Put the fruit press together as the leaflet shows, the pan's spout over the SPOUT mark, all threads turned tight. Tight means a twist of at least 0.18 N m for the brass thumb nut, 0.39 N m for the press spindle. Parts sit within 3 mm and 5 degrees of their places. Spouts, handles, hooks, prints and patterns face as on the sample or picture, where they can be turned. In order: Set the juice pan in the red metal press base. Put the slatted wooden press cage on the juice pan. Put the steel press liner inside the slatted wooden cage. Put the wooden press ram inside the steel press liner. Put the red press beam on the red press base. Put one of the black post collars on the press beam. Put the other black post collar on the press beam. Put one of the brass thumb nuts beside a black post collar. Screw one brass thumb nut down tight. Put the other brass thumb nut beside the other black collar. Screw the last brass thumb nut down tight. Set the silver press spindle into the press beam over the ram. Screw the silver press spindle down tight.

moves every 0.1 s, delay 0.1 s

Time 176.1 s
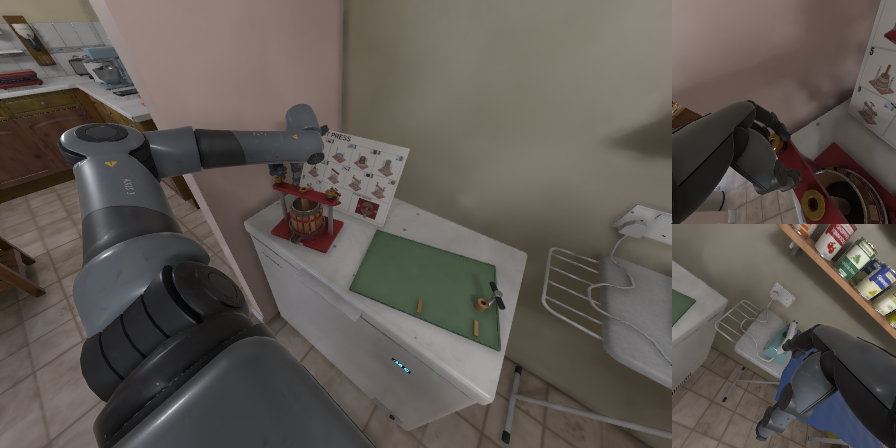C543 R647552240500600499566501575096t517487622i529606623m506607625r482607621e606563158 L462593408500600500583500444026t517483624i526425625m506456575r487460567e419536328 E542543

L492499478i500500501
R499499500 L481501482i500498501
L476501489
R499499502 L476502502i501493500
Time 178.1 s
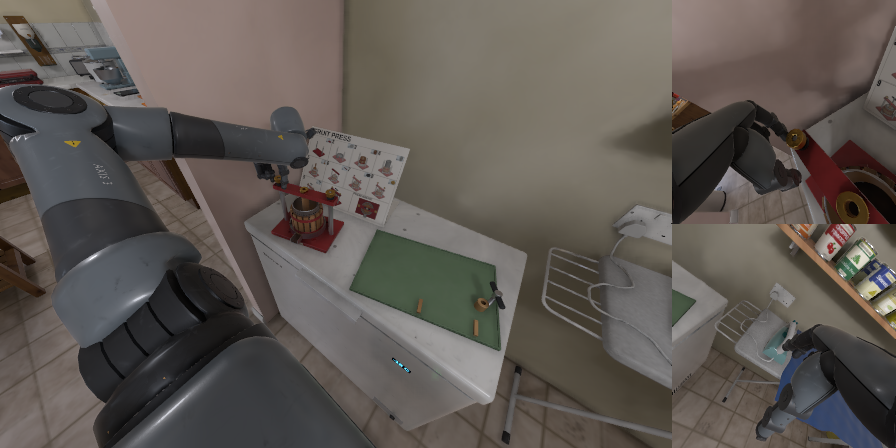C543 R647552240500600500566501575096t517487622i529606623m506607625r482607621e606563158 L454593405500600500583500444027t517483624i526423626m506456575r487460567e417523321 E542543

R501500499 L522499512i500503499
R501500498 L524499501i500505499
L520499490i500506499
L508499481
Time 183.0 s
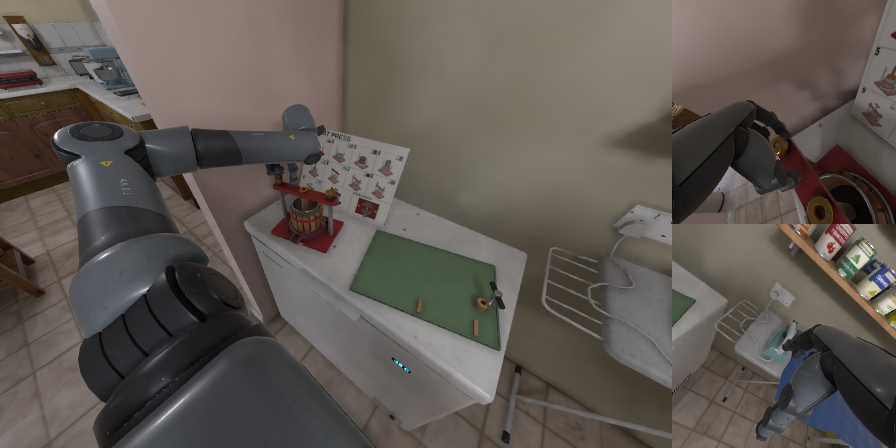C543 R647552240500600499566501575096t517487622i529606623m506607625r482607621e606563158 L460593409500600500583500444028t517483624i527420626m506456575r487460567e419536328 E542543

L499499479i500502500
L488500479i500501500
L479501484
R498499501 L474502493i501496501
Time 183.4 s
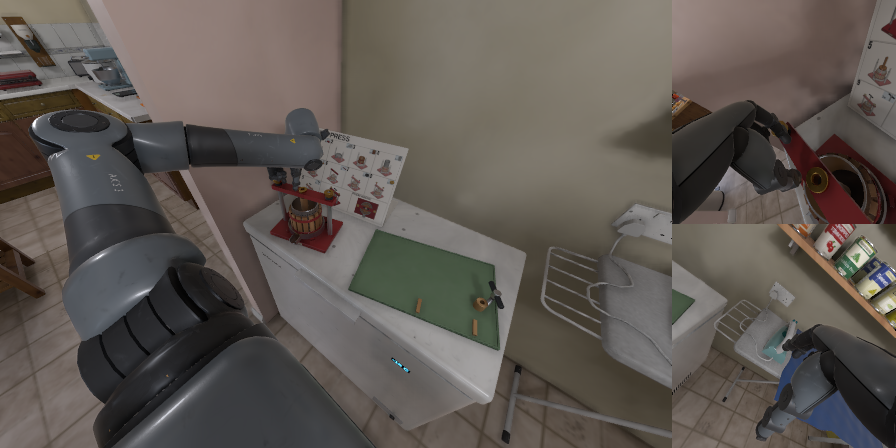C543 R647553240499600500566501575096t517487622i529606623m506607625r482607621e606563158 L461593402500600501583500444024t517483624i526429624m506456575r487460567e416529324 E542543

L477502506i501494501
L486502515
R500500501 L499501521i500499500
L509500521
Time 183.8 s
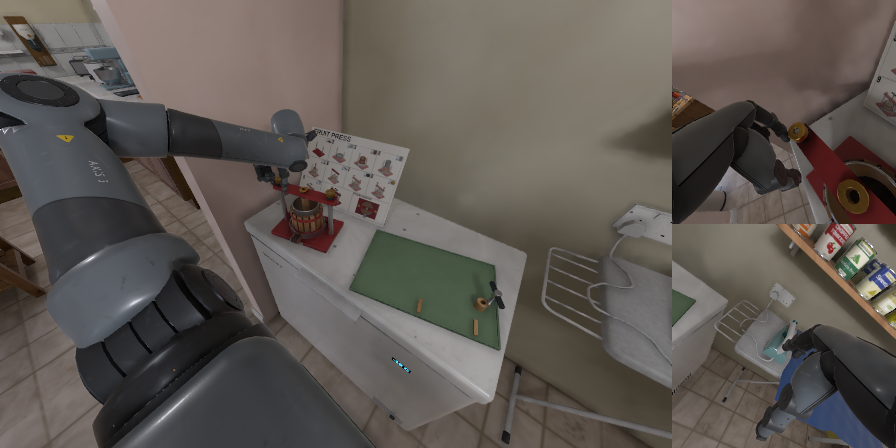C543 R647552240500600500566501575096t517487622i529606623m506607625r482607621e606563159 L453593403500600500583500444026t517483624i526424625m506456575r487460567e417521320 E542543

L517499516
R501501499 L524499509i500504499
L524500498
L518499487i500506499
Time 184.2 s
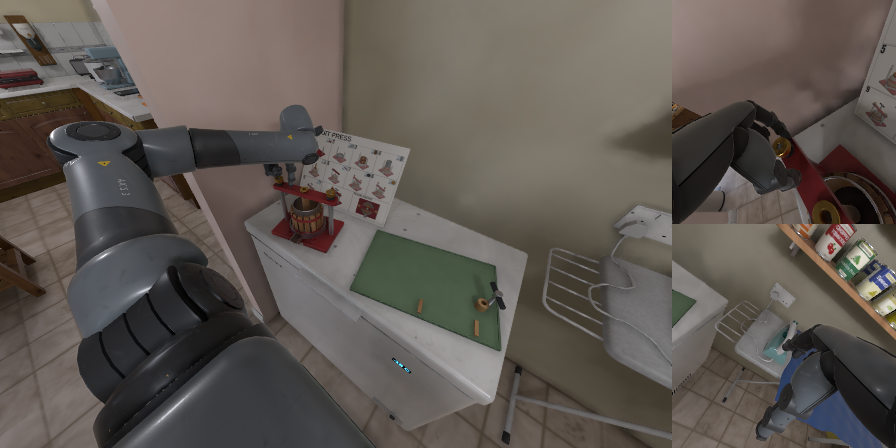C543 R647552240500600500566501575096t517487622i529606623m506607625r482607621e606563158 L459593409500600500583500445028t517483624i526421625m506456575r487460567e419537328 E542543

L505499480
R499499499 L494499478i500500501
L492501480
L493502483i500496501
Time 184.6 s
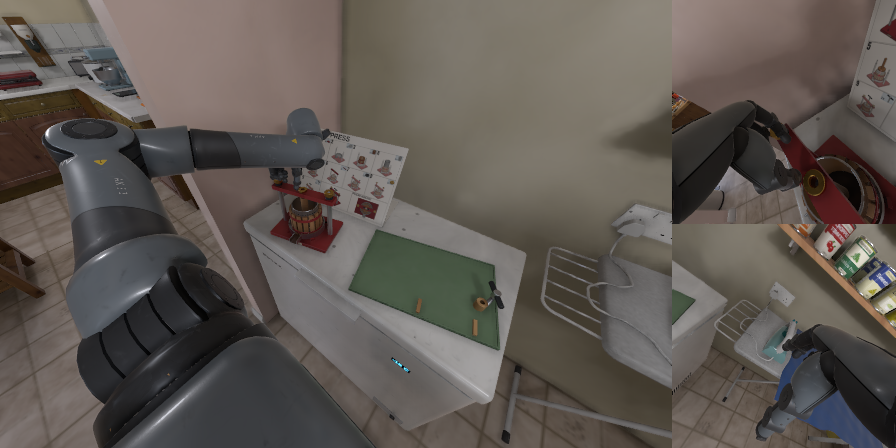C543 R647553240499600500566501575096t517487622i529606623m506607625r482607621e606563158 L462593403500600500583500444024t517482624i526428624m506456575r487460567e417532326 E542543

L488501489
R500500501 L482500496
L480499503
L483499509
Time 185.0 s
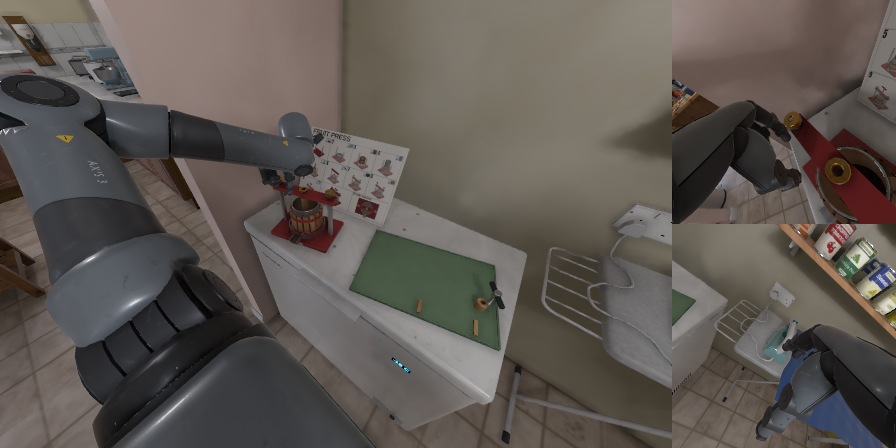C543 R647552240500600499566501575096t517487622i529606623m506607625r482607621e606563158 L457593398500600500583500444026t517483624i526424625m506456575r487460567e417519319 E542543

L487500515i500501500
L491501519
L499500523
L504499523
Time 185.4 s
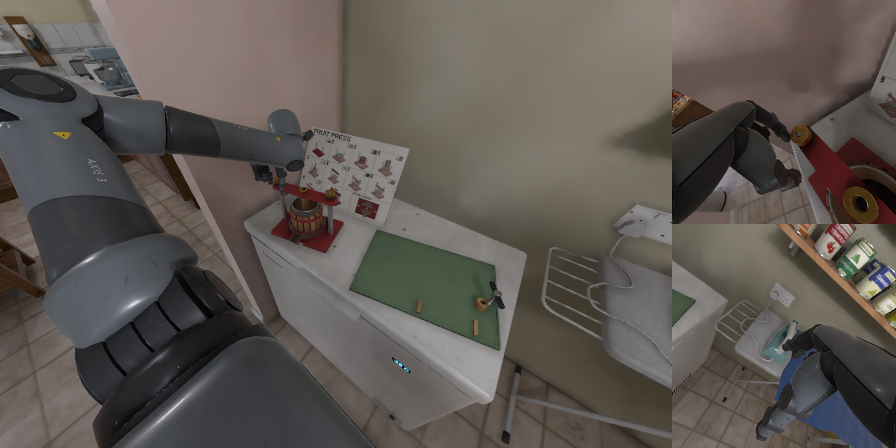C543 R647552240500600500566501575096t517487622i529606623m506607625r482607621e606563159 L451593404500600500583500444026t517483624i526425625m506456575r487460567e417520320 E542543

L504500515
L502500505501500500500
hold
hold
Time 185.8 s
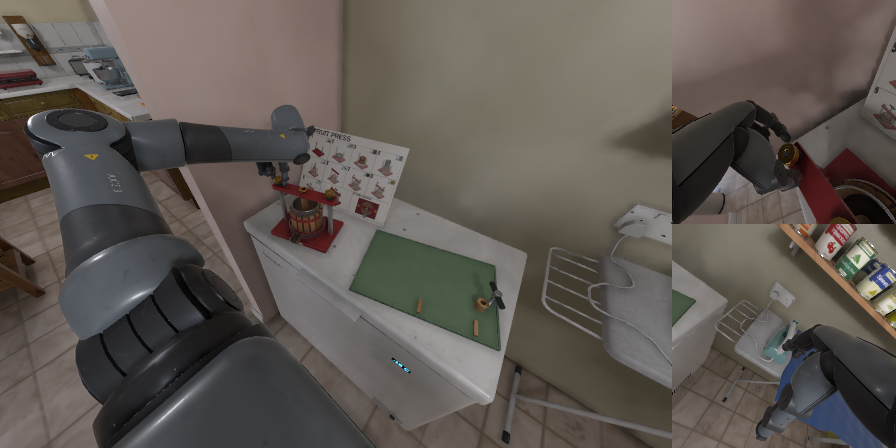C543 R647552240500600499566501575096t517487622i529606623m506607625r482607621e606563158 L452593410500600500583500444026t517483624i526425625m506456575r487460567e417530324 E542543

hold
hold
Lt500495500i500507500
hold
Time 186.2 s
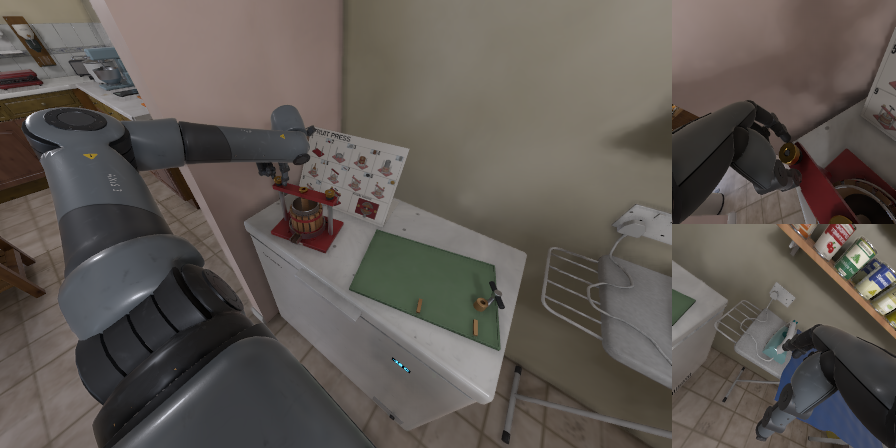C543 R647552240500600500566501575096t517487622i529606623m506607625r482607621e606563158 L453593410500600500583500444026t517483624i526425625m506456575r487460567e417530324 E542543

Lt500495500i500507500
Lt499495500i499507500
Li499507500
Lt500496500i500502499
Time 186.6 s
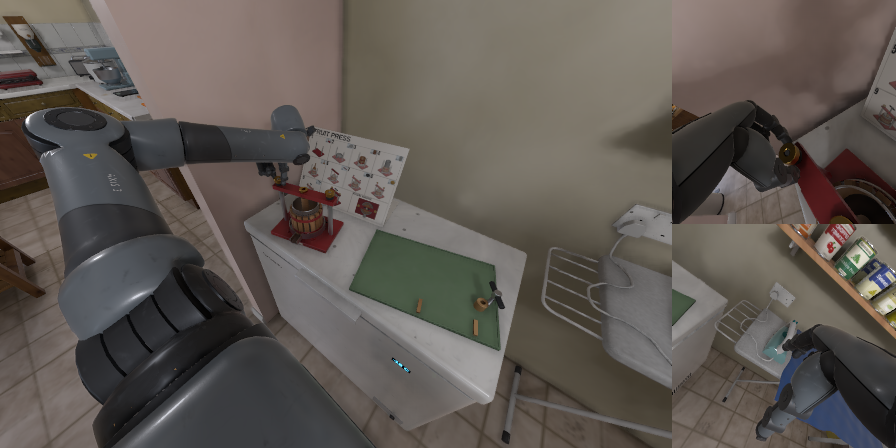C543 R647552240500600500566501575096t517487622i529606623m506607625r482607621e606563159 L452593410500600500583500444017t517477624i525432626m506456575r487460567e417530324 E542543

Lt500495500
Lt501493498i499512497
Lt502479494i498527491m500500497r500500498
Lt503473490i497534486r500500497
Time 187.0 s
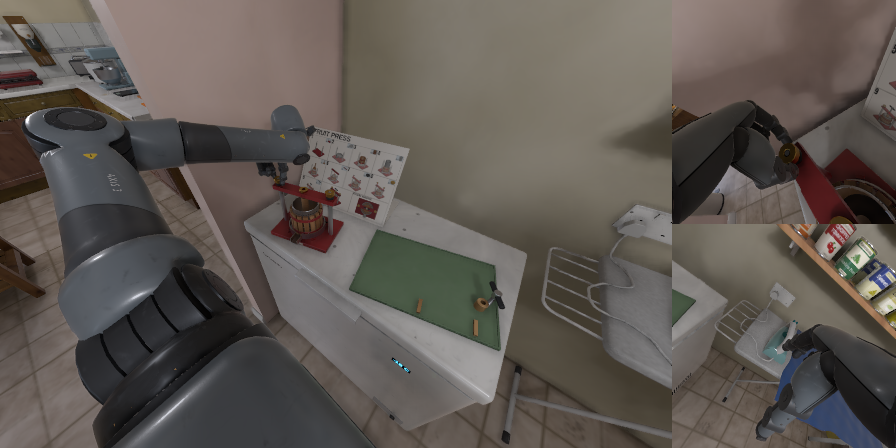C543 R647552240500600500566501575096t517487622i529606623m506607625r482607621e606563158 L453593410500600500583500444013t516474624i525433625m506456575r487460567e417530324 E542543

Lt504470488i497535483m500500497
Lt506466486i497537481m500500497r500500497
Lt508463484i497539478m500500497r500500497
Lm500500497
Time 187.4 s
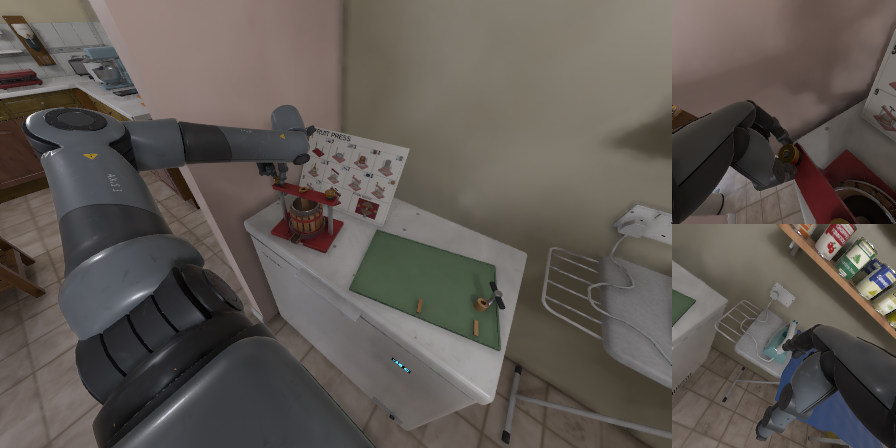C543 R647552240500600499566501575096t517487622i529606623m506607625r482607621e606563158 L452593410500600501583500444010t514473623i525436625m506456571r487460564e417530324 E542543

Li497540478m500500497r500500497
L500500498500508500500m500500497
L499500498500523500500
L498500498499533500500m500500497r500499497
